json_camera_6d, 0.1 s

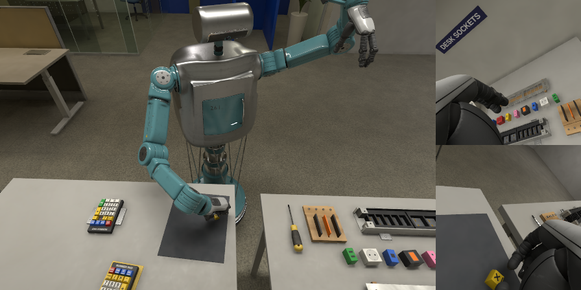R -4 273 880, -1 73 68, 91 -28 31, 11, tips 18 29 107, 17 65 108, 6 44 74. L 422 -286 737, -1 73 68, -35 -64 68, 96, tips 15 12 123, 21 -106 124, 4 -106 125. Base. Camera 819, 0 -73 -68
{"right": {"position": [-0.004, 0.273, 0.880], "rotation": [-0.417, -0.622, 0.663, 0.909, -0.276, 0.312], "gripper": 0.011, "thumb": [0.018, 0.029, 0.107], "index": [0.017, 0.065, 0.108], "middle": [0.006, 0.044, 0.074]}, "left": {"position": [0.422, -0.286, 0.737], "rotation": [-0.937, 0.233, -0.260, -0.349, -0.639, 0.685], "gripper": 0.096, "thumb": [0.015, 0.012, 0.123], "index": [0.021, -0.106, 0.124], "middle": [0.004, -0.106, 0.125]}, "base": [0.000, 0.000, 0.000]}

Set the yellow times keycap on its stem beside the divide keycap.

{"right": {"position": [-0.003, 0.276, 0.889], "rotation": [-0.414, -0.623, 0.663, 0.910, -0.275, 0.310], "gripper": 0.011, "thumb": [0.018, 0.029, 0.107], "index": [0.018, 0.065, 0.108], "middle": [0.006, 0.044, 0.074]}, "left": {"position": [0.422, -0.286, 0.737], "rotation": [-0.937, 0.233, -0.260, -0.349, -0.639, 0.685], "gripper": 0.096, "thumb": [0.015, 0.012, 0.123], "index": [0.021, -0.106, 0.124], "middle": [0.004, -0.106, 0.125]}, "base": [0.000, 0.000, 0.000]}
